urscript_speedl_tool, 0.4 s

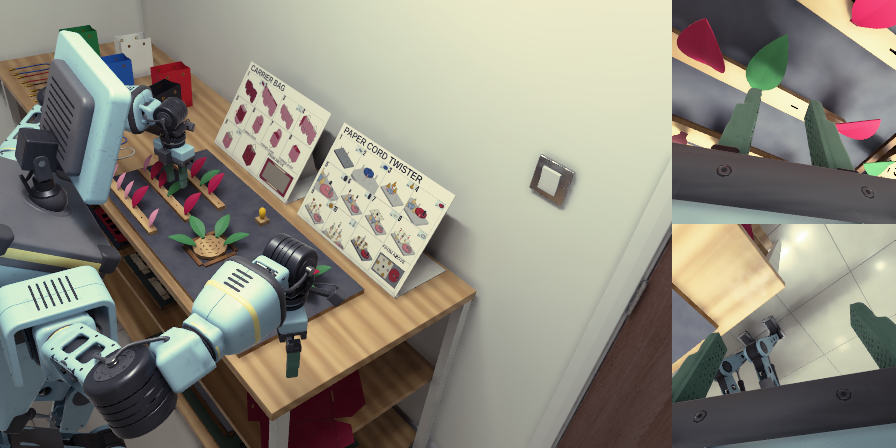R -20 854 739, 0 100 0, 25 0 -97, 110. L -368 972 1422, 1 100 0, 83 -1 -56, 40. Base. Camera 1062, 5 61 79, 100 -9 0

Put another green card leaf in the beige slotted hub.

speedl(in_tool([0.000, 0.000, 0.000, 0.00, 0.00, 0.00]), a=5) # right
rq_move(0) # right
speedl(in_tool([0.033, -0.045, 0.026, 0.00, 0.01, 0.57]), a=5) # left
rq_move(163) # left
set_base([0.000, 0.000, 0.000])
